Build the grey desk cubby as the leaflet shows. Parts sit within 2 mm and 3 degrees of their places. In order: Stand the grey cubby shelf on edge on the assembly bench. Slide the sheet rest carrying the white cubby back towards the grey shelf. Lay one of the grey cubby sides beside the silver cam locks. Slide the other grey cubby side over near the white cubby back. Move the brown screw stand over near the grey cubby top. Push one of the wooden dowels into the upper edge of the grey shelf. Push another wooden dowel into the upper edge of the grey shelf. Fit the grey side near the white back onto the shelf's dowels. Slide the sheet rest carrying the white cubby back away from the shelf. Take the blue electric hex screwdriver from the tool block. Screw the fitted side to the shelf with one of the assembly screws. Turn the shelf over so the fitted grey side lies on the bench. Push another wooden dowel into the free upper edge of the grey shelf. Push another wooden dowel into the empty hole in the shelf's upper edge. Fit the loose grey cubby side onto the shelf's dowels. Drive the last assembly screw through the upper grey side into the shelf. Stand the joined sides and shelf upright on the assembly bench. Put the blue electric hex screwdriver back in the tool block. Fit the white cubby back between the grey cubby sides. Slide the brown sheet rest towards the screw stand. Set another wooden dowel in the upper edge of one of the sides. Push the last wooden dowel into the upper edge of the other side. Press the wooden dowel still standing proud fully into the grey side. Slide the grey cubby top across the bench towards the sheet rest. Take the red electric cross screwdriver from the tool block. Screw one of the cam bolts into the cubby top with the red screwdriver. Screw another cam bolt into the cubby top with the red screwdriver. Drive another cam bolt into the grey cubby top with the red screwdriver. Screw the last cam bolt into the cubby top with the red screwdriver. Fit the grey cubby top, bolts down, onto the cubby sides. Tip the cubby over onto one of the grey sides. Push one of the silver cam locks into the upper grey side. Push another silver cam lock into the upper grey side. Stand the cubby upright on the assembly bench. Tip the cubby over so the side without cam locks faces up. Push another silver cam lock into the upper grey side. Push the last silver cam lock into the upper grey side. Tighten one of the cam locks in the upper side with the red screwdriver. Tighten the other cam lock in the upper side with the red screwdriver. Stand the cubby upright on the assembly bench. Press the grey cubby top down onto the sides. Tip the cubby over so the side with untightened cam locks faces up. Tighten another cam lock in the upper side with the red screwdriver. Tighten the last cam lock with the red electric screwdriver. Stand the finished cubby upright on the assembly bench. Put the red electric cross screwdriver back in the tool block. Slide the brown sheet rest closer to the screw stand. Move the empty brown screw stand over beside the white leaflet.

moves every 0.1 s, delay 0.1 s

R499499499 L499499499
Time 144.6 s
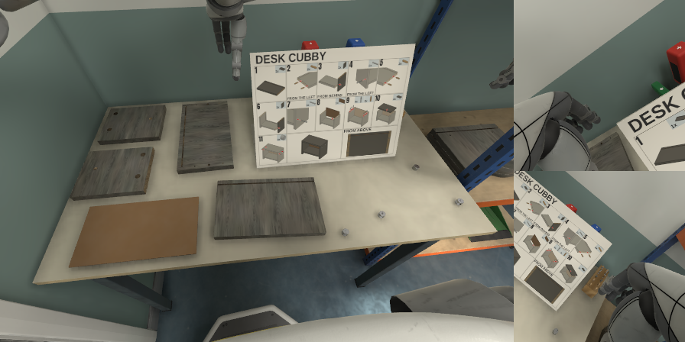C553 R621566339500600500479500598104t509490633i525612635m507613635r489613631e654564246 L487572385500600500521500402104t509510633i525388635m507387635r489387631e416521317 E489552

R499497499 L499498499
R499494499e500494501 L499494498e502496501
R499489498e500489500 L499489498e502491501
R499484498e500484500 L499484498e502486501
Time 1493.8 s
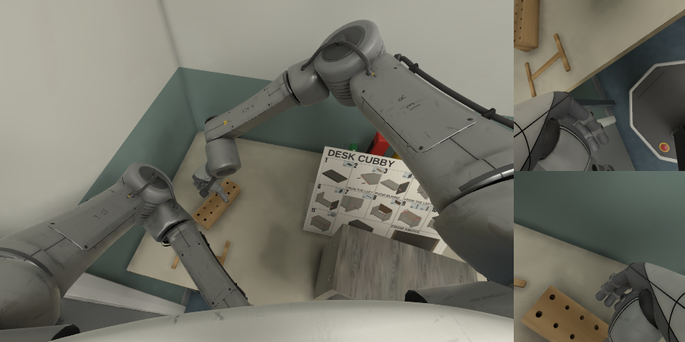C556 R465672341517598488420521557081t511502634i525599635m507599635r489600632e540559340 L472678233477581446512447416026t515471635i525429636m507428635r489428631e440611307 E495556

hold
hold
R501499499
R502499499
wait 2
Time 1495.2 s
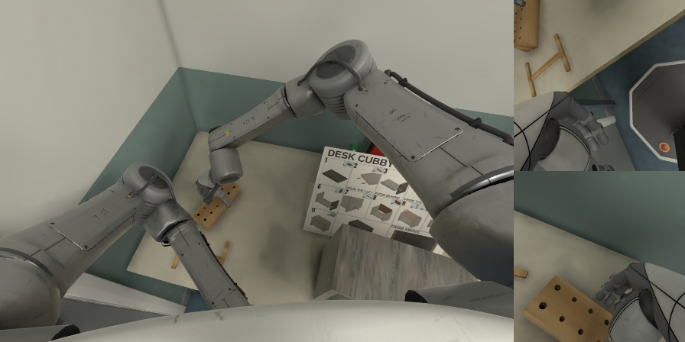C556 R466681341517598488420521556081t511502634i525599635m507599635r489600632e540565339 L472678233477581446512447416026t515471635i525429636m507428635r489428631e440611307 E495556

R500511499
R501510499
R501509499
R501505498
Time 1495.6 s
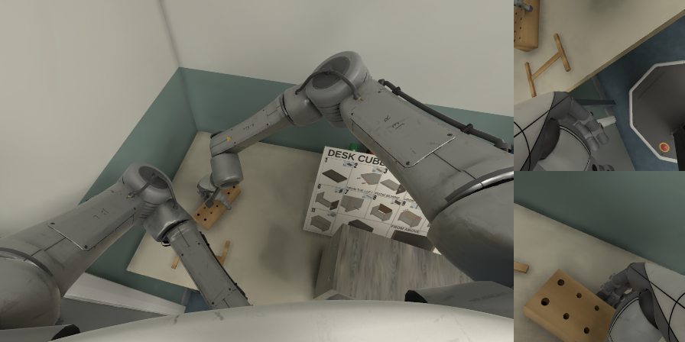C556 R466686341517598488420521556081t511502634i525599635m507599635r489600632e539569337 L472678233477581446512447416026t515471635i525429636m507428635r489428631e440611307 E495556

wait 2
R500499499
Rt500502500i500497500m500498500r500499500
Rt501505500i500494500m500495500r500496500
Ri500494500
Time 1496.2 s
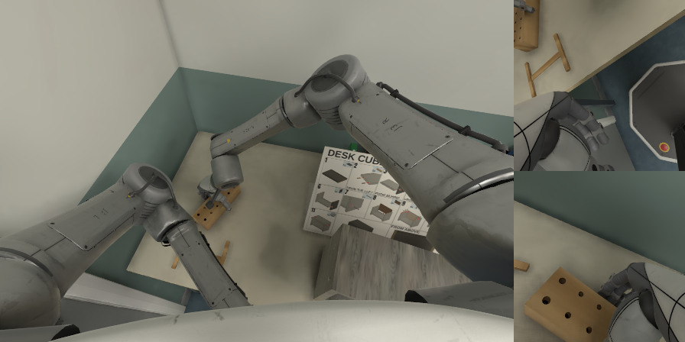C556 R466687341517598488420521556079t511503634i525598635m507598635r489600632e539571337 L472678233477581446512447416026t515471635i525429636m507428635r489428631e440611307 E495556

Rt501505500i500494500m500495500r500496500
Rt501505500i500494500m500495500r500496500
Ri500494500m500495500r500495500
Rt501504500i500495500m500495500r500495500
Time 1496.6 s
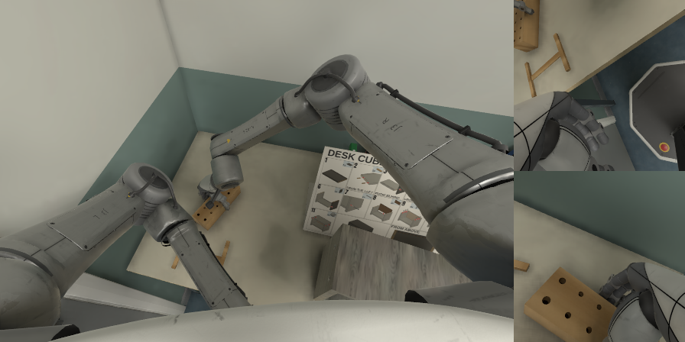C556 R466687341517598488420521556065t512510634i525590635m507592635r489594632e539571337 L472678233477581446512447416026t515471635i525429636m507428635r489428631e440611307 E495556

Rt501504500i500500501m500495500r500495500
Rt501505500i500501500m500495500r500495500
Rt500500501i500499500m499500500r500495500
Rt501516499i499490499m500496499r500494500
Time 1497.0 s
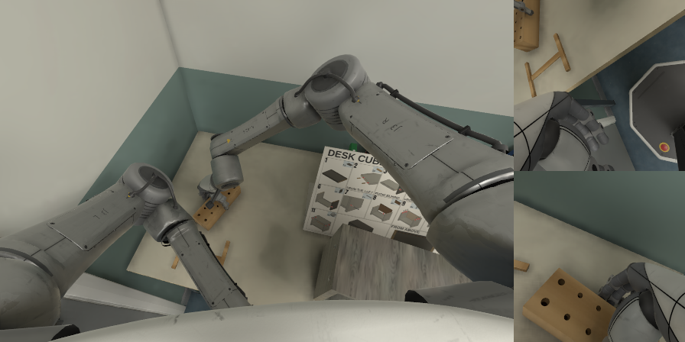C556 R466687341517598488420521556060t512512634i525589636m507588636r489588632e539571337 L472678233477581446512447416026t515471635i525429636m507428635r489428631e440611307 E495556

Rt503534493i499480497m500491498
Rt504547486i498474495m500486497r500493499
Rt504545487
Rt504546486i498472494m500484497
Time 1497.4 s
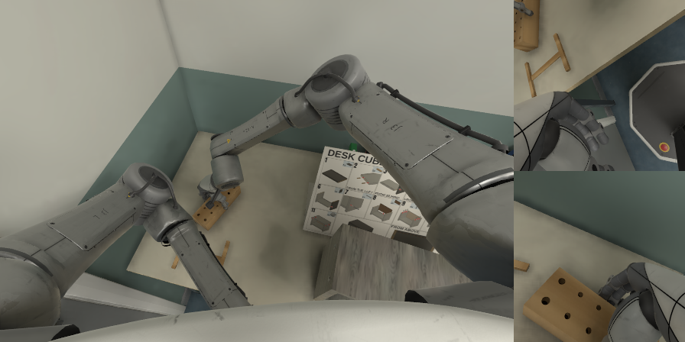C556 R466687341517598488420521556055t513515634i525586635m507587635r489586632e539571337 L472678233477581446512447416026t515471635i525429636m507428635r489428631e440611307 E495556

Rt504545486r500492499
Rt504546486
R501498499t504546485
R501490499t504546485
R500481499t504546485
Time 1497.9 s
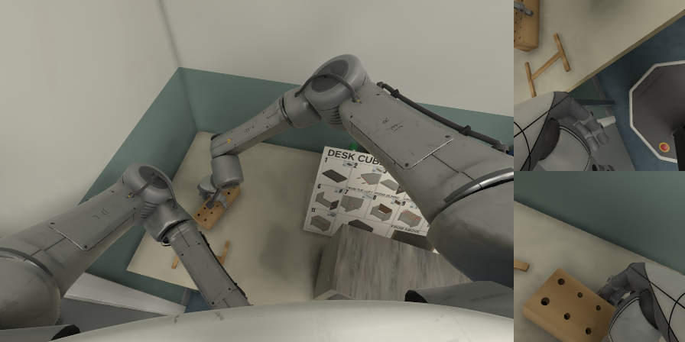C556 R466686341517598488420521556055t513515634i525586635m507586635r489586632e539570337 L472678233477581446512447416026t515471635i525429636m507428635r489428631e440611307 E495556

R501475499t504546486m499484496
R504474500500502500500t504546486
R509472503500504500500t504545486
R516472507500506499500t504545486
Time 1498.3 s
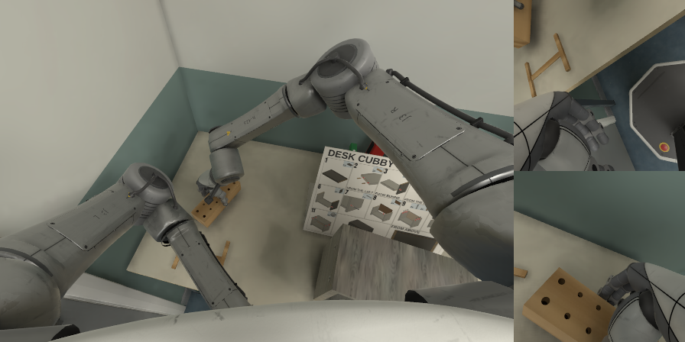C556 R466678341517598488420520557055t513515634i525586635m507587636r489586632e541564339 L472678233477581446512447416026t515471635i525429636m507428635r489428631e440611307 E495556

R523470511500508499500t504546486
R529467514500510500500t504546486
R533462516500511500500t504546486e532466505
R536460517499512499500t504545486e532466503
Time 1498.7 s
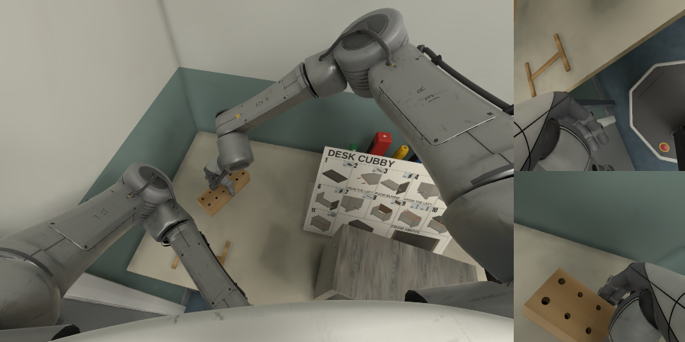C556 R475666346515598487427520565055t513515634i525586635m507587636r489586632e550553342 L472678233477581446512447416026t515471635i525429636m507428635r489428631e440611307 E495556

R536458517499513499500t504545486e532466500
R536458518500513499500t504546486e535465497
R536459517500513500500t504546486e533469495
R536459518499513499500t504546486e532469493
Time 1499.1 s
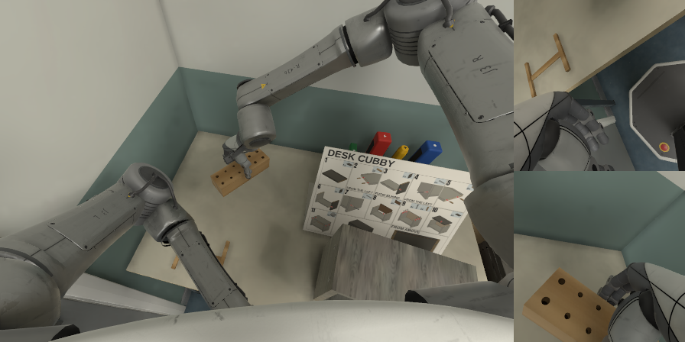C556 R489650353513598484440521577055t513515634i525586635m507587636r489586632e564538342 L472678233477581446512447416026t515471635i525429636m507428635r489428631e440611307 E495556

R536458519499513499500t504545486e532470491
R536459518500513499500t504545486e533471488
R536459518500513500500t504546486e533473486
R537460516499513499500t503546486
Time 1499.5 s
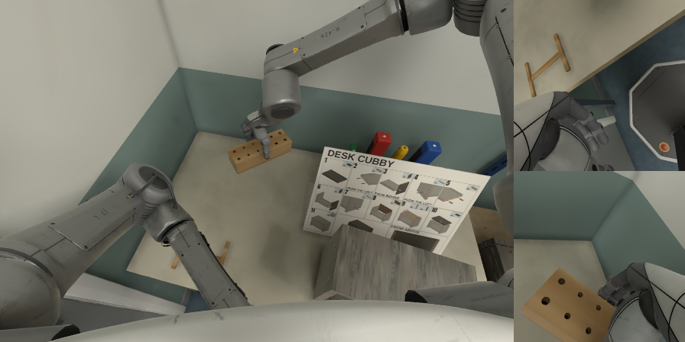C556 R504634361510598481456521587055t513515634i525586635m507587636r489586632e578526338 L472678233477581446512447416026t515471635i525429636m507428635r489428631e440611307 E495556

R540462514499514499500t503546486
R544466511500514499500t503545486
R548472506499515498500t503545486
R551476502499516498500t503546486e533485478
